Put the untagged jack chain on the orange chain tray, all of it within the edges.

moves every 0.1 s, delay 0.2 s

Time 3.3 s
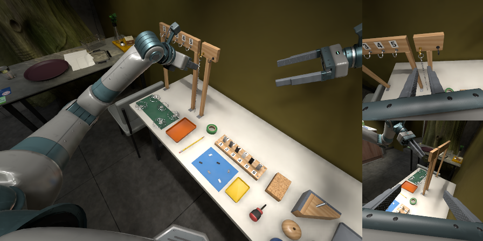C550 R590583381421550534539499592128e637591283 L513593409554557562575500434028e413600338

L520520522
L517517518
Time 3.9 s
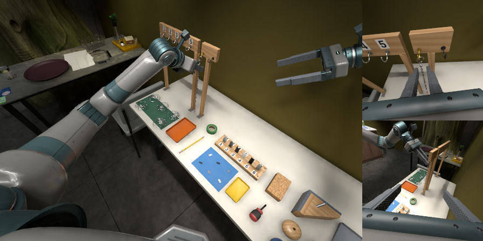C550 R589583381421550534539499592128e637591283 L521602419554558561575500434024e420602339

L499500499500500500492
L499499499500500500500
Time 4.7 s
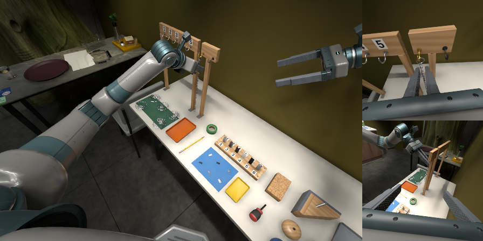C550 R590583381421550534539499592128e637591283 L522603420555557561575500434016e420602339

hold
hold
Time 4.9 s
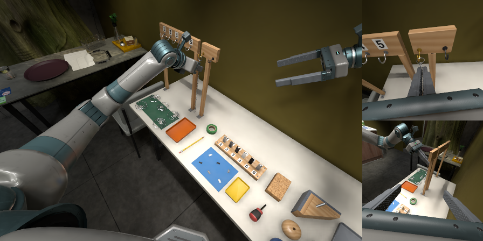C550 R589583381421550534539499592128e637591283 L522603420555557561575500434005e420602339

hold
hold
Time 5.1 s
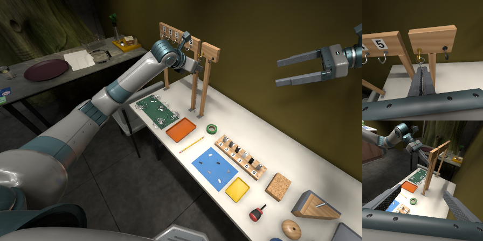C550 R589583381421550534539499592128e637591283 L522603420555557561575500434005e420602339

L493495493
L488491488
L485485486
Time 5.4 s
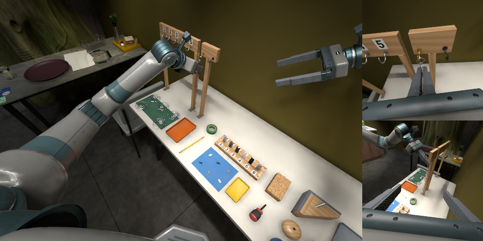C550 R589583381421550534539499592128e637591283 L522603420555557561575500434005e419602339

L486481487
L488477488
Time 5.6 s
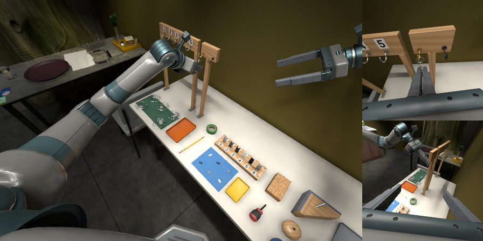C550 R589583381421550534539499592128e637591283 L520601418555557561575500434005e417601339

L489473490
L491471491
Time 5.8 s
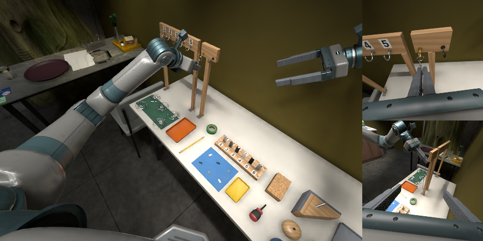C550 R589583381421550534539499592128e637591283 L518598416555557561575500434005e415600339

L493469493
L496468495e504486508
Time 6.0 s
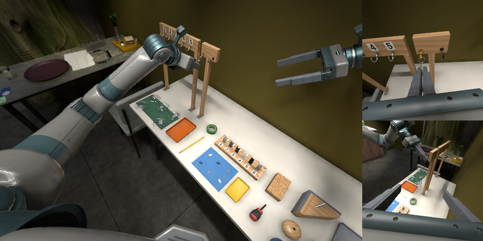C550 R590583381421550534539499592128e637591283 L517595415555557561575500434005e414597340

L499468498
L503469501
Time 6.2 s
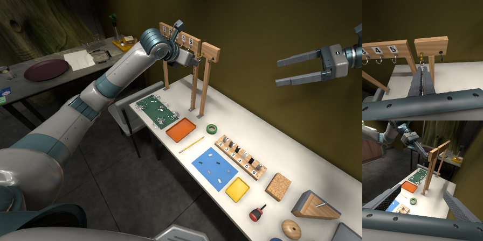C550 R590583381421550534539499592128e637591283 L516590414555557561575500434005e414595341

L506471504
L507473505
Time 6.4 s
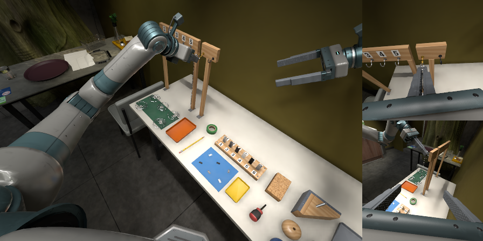C550 R590583381421550534539499592128e637591283 L516585414555557561575500434005e415592342

L507476505
L504480503
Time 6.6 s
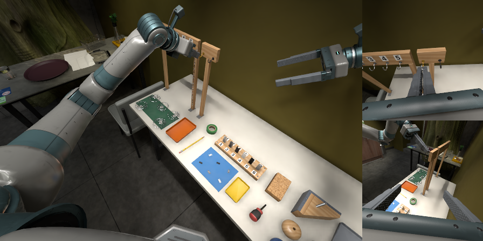C550 R589583381421550534539499592128e637591283 L517581414555557561575500433005e417589344

L501485501
hold
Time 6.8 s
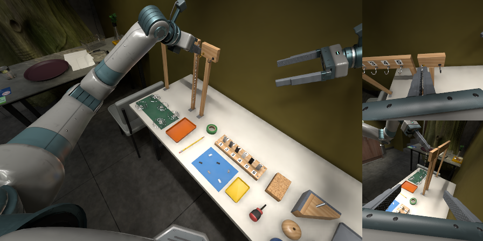C550 R589583381421550534539499592128e637591283 L518577415555557561575500433005e418587345

hold
hold
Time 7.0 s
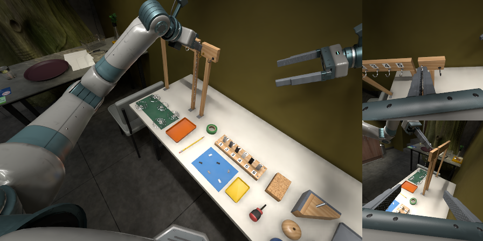C550 R589583381421550534539499592128e637591283 L518575416555557561575500433005e419586346

hold
hold
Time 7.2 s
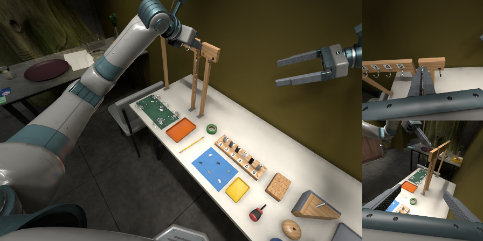C550 R589583381421550534539499592128e637591283 L518574416555557561575500433005e419586346

hold
hold
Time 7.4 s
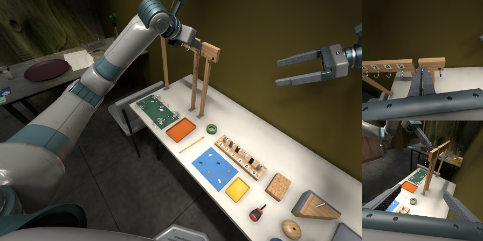C550 R589583381421550534539499592128e637591283 L518574416555557561575500433005e419586346

hold
hold
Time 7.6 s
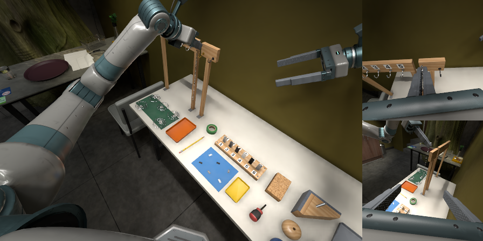C550 R589583381421550534539499592128e637591283 L518574416555557561575500433005e419586346

hold
hold
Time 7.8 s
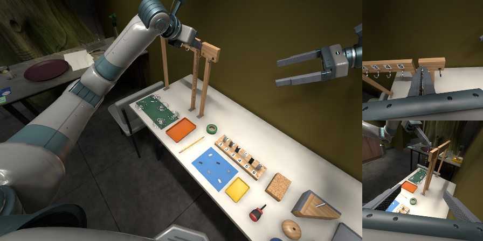C550 R589583381421550534539499592128e637591283 L518574416555557561575500433005e419586346

hold
L498498496
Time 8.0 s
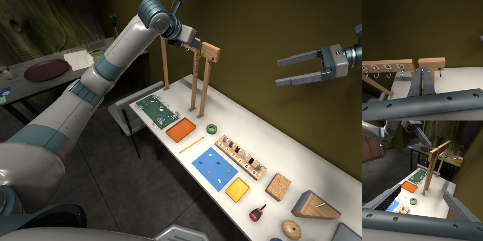C550 R589583381421550534539499592128e637591283 L518574416555557561575500433005e419586346

L496498493
L493499488
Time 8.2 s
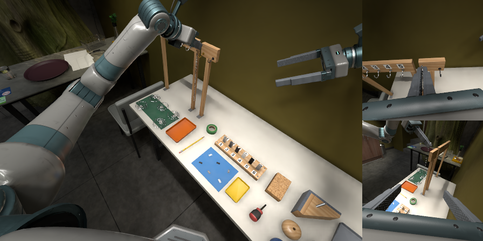C550 R589583381421550534539499592128e637591283 L518574416555557561575500433005e419586346

L490499483
L488502478
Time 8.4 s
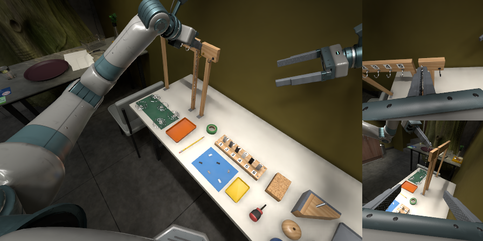C550 R589583381421550534539499592128e637591283 L518574415555557561575500434005e418586346

L485505474e486511492
L484513471499500500500
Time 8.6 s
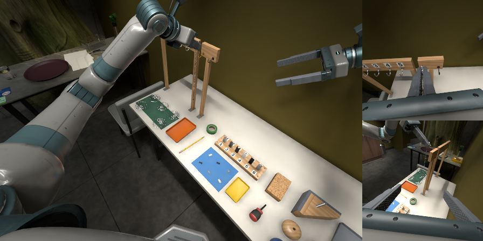C550 R589583381421550534539499592128e637591283 L516574412555557561575500434005e416586345

L484522471499500501500
L484535471
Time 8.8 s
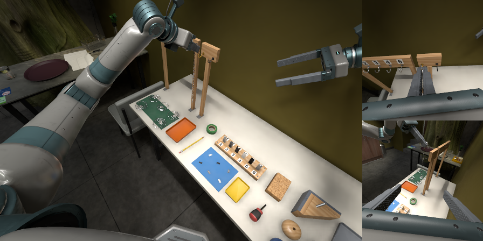C550 R589583381421550534539499592128e637591283 L514575408555557561575500434005e413588343

L485545472499500501500
L486554475499500501500
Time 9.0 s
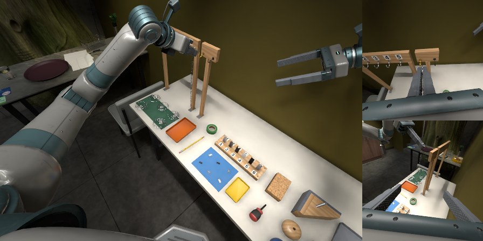C550 R590583381421550534539499592128e637591283 L512579404554557561575500434005e410592341

L489558479e480537472
L492561485499500501500
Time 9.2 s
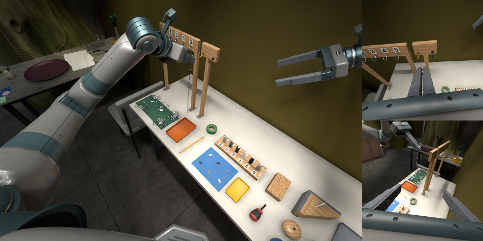C550 R590583381421550534539499592128e637591283 L510586400554558561575500434005e405596337

L495562490
L495563493499500501500
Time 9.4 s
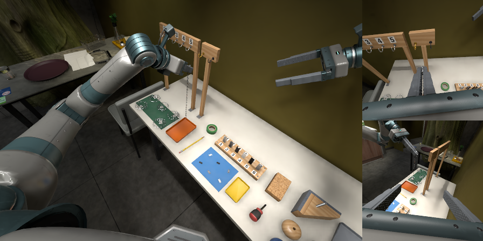C550 R590583381421550534539499592128e637591283 L508595397554558561575500434005e403602333

L495563494e490531473
L493563493e490531471
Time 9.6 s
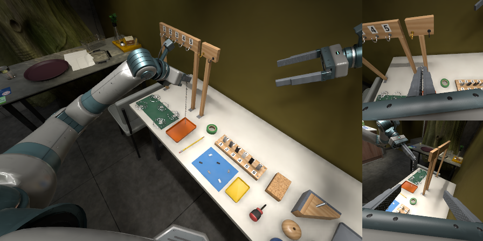C550 R590583381421550534539499592128e637591283 L507605395553559561575500434005e401607329

L492563491499499501500e490530470
L490563490e489527470
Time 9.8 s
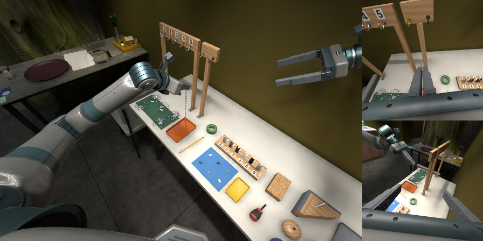C550 R590583381421550534539499592128e637591284 L507615395553560560575500434005e399612324

L489563488e489524470
L489563488e489523469
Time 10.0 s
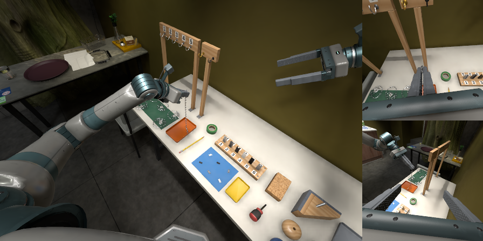C550 R590583381421550534539499592128e637591284 L505625394553560560575500434005e397616319

L488563488499500501500e490522470
L488563488
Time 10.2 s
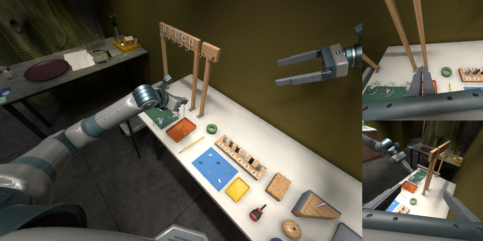C550 R590583381421550534539499592128e637591284 L504635392552561560575500434005e395620314

L488563488
L489562488
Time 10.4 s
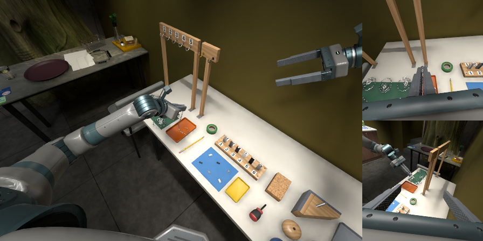C550 R590583381421550534539499592128e637591284 L502645390552561560575500434005e394623310

L489560488e497517473
L489553489e498516476
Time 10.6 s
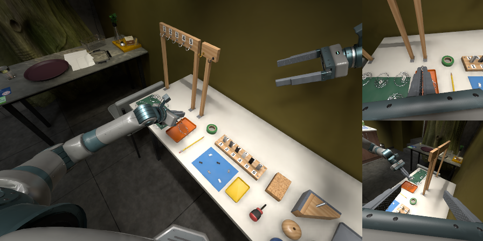C550 R590583381421550534539499592128e637591284 L500655389552562559575500434005e392626305

L490545489e500514479
L492533492
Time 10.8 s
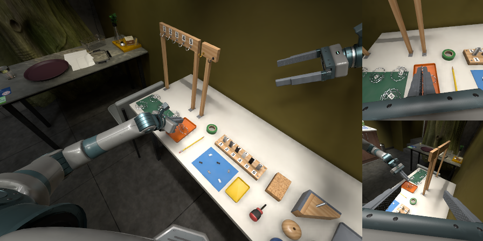C550 R590583381421550534539499592128e637591284 L499665387552562559575500434005e392628301

L495522494
L497512496
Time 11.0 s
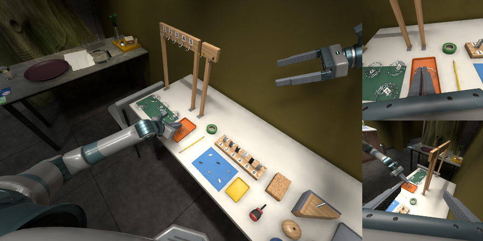C550 R590583381421550534539499592128e637591284 L497672386552561559575500434005e391630298

hold
hold
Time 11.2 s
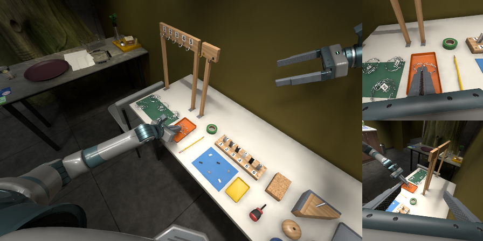C550 R590583381421550534539499592128e637591284 L497675385552561559575500434005e391631297

hold
hold
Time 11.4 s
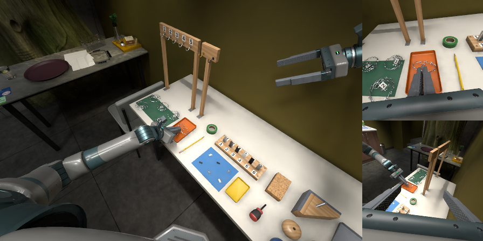C550 R590583381421550534539499592128e637591284 L496677384552562559575500434005e391631296

hold
hold
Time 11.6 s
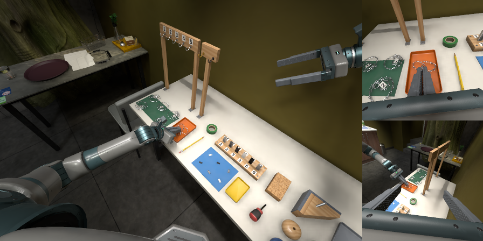C550 R590583381421550534539499592128e637591284 L496677384552562559575500434005e391631296

hold
L500499500500500500531
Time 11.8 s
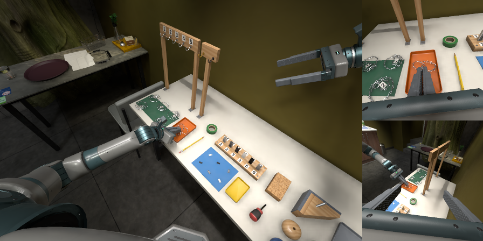C550 R590583381421550534539499592128e637591284 L496677384552562559575500434005e391631296

hold
hold
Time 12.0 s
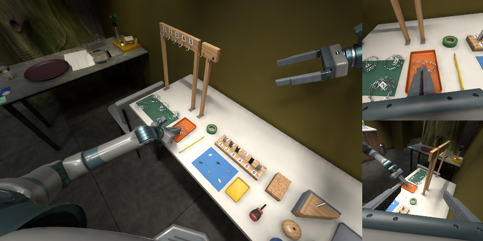C550 R590583381421550534539499592128e637591284 L496677384552562559575500434005e391631296

hold
L498498498
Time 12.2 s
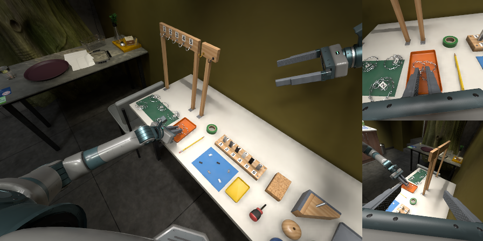C550 R590583381421550534539499592128e637591284 L497677385552562559575500434036e391631297

L497494496
L494487492500500500507
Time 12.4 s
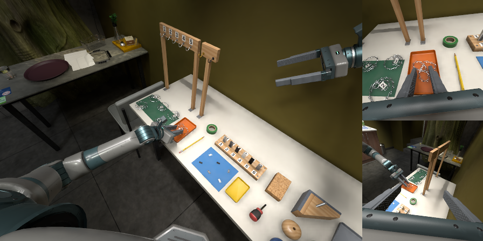C550 R590583381421550534539499592128e637591284 L497677385552562559575500434036e391631297

L490477489
L488466486500500500509
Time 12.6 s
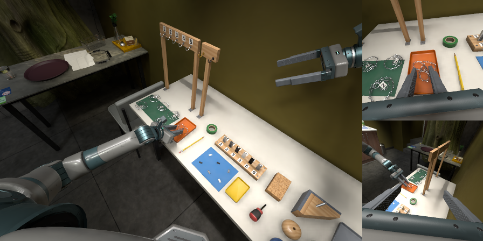C550 R590583381421550534539499592128e637591284 L496676384552562559575500434043e390631296

L486454485e480483503
L486447484500500500506e480481505
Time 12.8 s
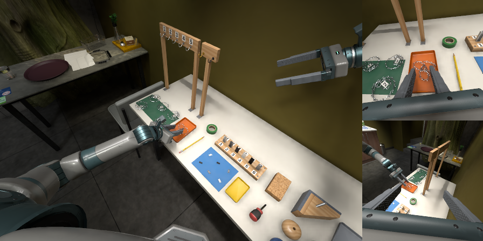C550 R590583381421550534539499592128e637591284 L495672382552562559575500434052e387629296

L487446484e481480507
L489451486e484481508
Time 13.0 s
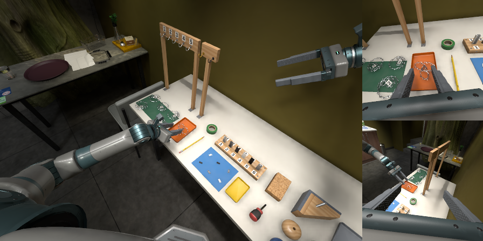C550 R590583381421550534539499592128e637591284 L493665380552562559576500434058e384626296

L491462489e488484507
L494474493
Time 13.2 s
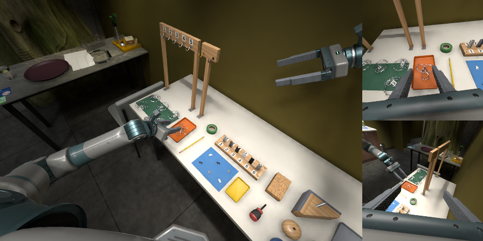C550 R590583381421550534539499592128e637591284 L491657378551562560576500435058e381623297

hold
L499493498500500500503
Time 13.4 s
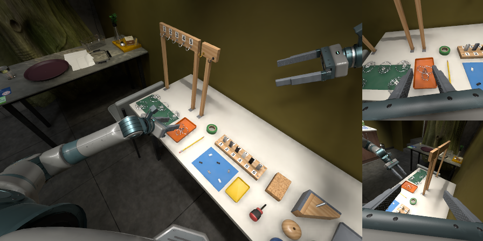C550 R590583381421550534539499592128e637591284 L489651376551562559576500434058e379621298

hold
hold
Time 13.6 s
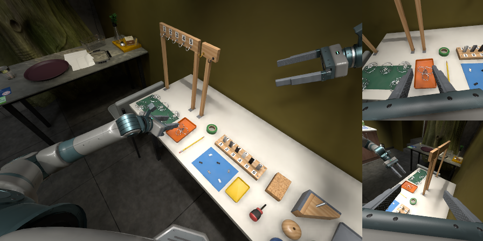C550 R590583381421550534539499592128e637591284 L489649376552562559575500434059e379620298

hold
hold
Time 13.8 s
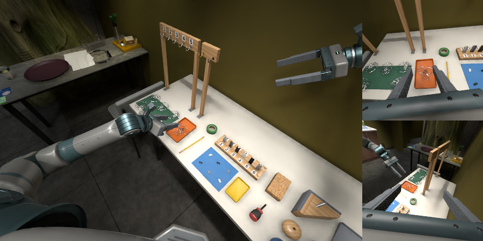C550 R590583381421550534539499592128e637591284 L489649376551562559576500434061e379620298

hold
hold
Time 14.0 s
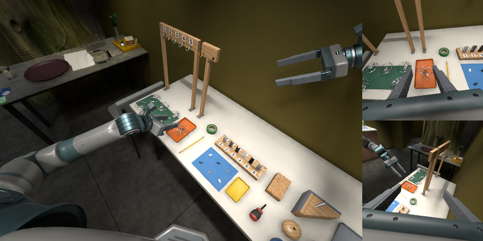C550 R590583381421550534539499592128e637591284 L489649376551562559576500434061e379620298

hold
hold
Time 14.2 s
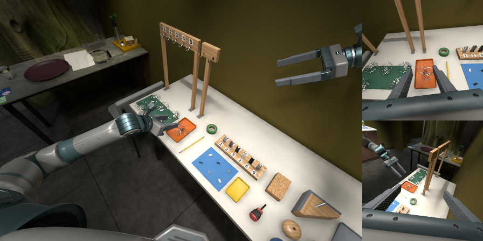C550 R590583381421550534539499592128e637591284 L489649376551562559576500434061e379620298

hold
hold
